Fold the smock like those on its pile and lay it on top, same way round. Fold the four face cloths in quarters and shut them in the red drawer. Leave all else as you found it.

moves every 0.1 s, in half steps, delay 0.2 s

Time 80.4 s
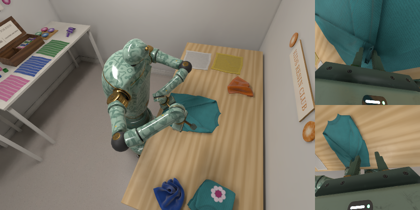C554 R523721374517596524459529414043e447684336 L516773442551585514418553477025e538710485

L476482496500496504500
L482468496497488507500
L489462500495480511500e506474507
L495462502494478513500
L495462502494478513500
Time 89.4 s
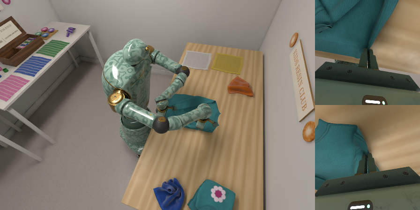C554 R557773396500600500456500410005e493702366 L493773419500600500465500406004e534715480

R506480516491500505500 L503480519492500503500
R507480514492500503500 L504480517492500503500
R505480513492498503500 L504480517492500503500
R507480514491500505500 L504482517492500503500
R507486518489500504500 L505488519491500505500e515514535
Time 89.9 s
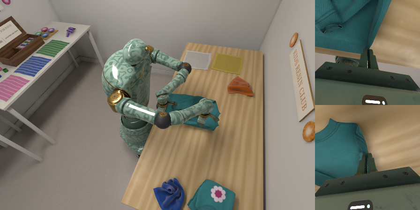C554 R558768399498600495456495411005e496698371 L494767423498600494465494407004e538713485

R506494520487500505500 L504494521489500504500
R506498520487500505500 L504498521488500503500
R508498521489500506500 L504498521487500505500
R508498521489500506500 L504500521489500506500
R506498520489500506500 L505498519489500504500
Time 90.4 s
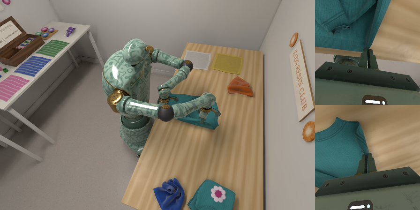C554 R560765404493599486456484411005e500695381 L495765428495599485465484408004e542716495

R504498511492500503500 L503498512492500503500
hold
hold
hold
R499498502
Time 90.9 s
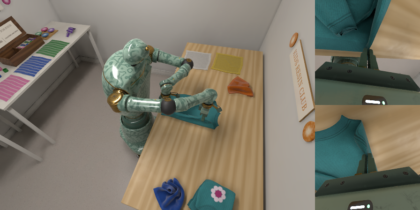C554 R562765408489597478457476413005e503696391 L497764432491597477466475409004e544720503

hold
hold
R502504505497500501500 L499506506495500502500
R504510511495500502500 L501512512489500504500
R504512515492500503500 L503514514488502503500
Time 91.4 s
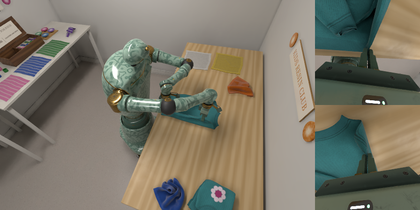C554 R562764408489597478457476413005e503695391 L497764432491597477466476409004e544720503

R503512512492500503500 L501514513488502503500
R500518509493502501500 L500518509487500505500
R499526506493506501500 L502526505487500505500
R500528504495506502500 L502530505487500505500e482554542
R500526504495506502500 L500528504488500503500
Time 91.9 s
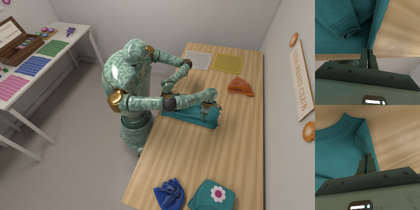C554 R563768410487595473457470415005e505699398 L497768435487594467467465413004e543729513

R499516502 L499516502
L499506502497500501500
hold
hold
R499498502
